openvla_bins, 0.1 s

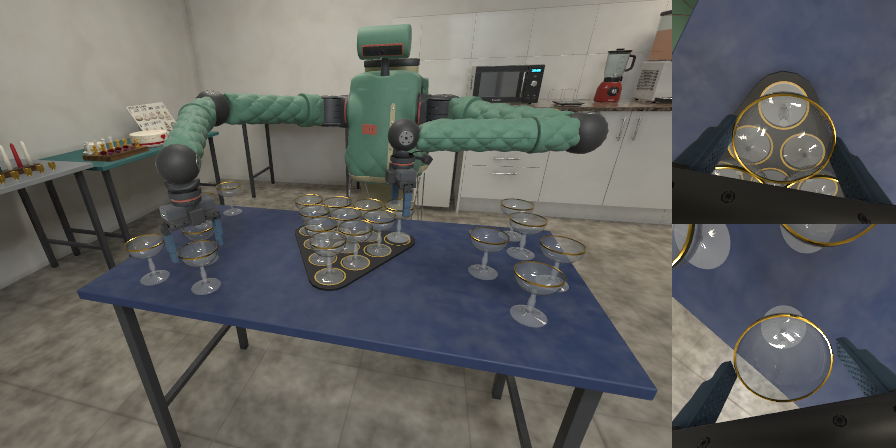R -336 59 823, 3 91 42, 70 -32 64, 102. L 192 -54 1013, 3 91 42, 17 41 -90, 91. Base. Camera 1220, -3 -91 -42

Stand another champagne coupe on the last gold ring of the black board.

128 129 128 128 128 128 237 128 129 128 128 128 128 200 128 128 128
